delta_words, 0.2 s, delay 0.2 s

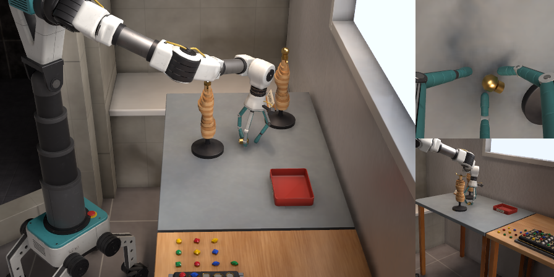R 155 1268 1953, -14 99 -2, -98 -14 -17, 50, tips 0 -31 199, 27 15 199, -27 16 199. Base. Camera 1285, 0 54 84, 100 0 0

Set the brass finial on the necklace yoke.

R right 0 close 27t500500500i486492500m514491500 B500500500
